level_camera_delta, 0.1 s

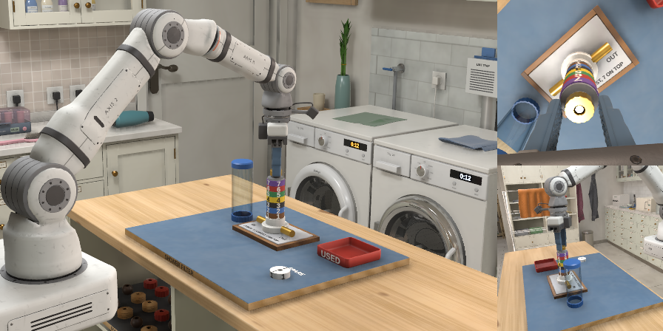R 71 489 1875, 0 100 0, -1 0 -100, 37. Camera 683, 0 25 97, 100 -1 0

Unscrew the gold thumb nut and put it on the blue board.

R500500500500556500500
